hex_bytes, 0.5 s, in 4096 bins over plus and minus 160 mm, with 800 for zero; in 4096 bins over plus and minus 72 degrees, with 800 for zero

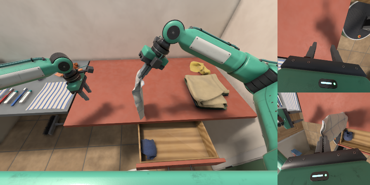R 11 324 391, -52 85 -12, 83 53 17, 2. L -283 468 402, 18 98 2, 6 1 -100, 46. Base. Head 0 48. Camera 1444, 0 75 67, 100 0 0

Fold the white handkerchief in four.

A7B6CC9118B67E47E2FFF800800800800800800953800800800800800
